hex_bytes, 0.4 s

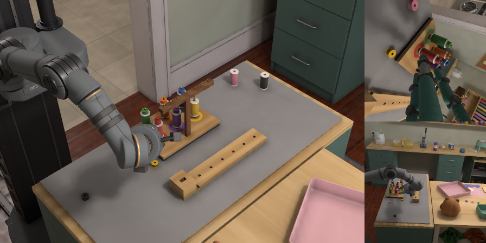R -103 1024 1063, 11 61 78, -81 -40 42, 36. Camera 1136, -1 67 74, 100 2 0

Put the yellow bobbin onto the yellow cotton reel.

95972F881800800800B76
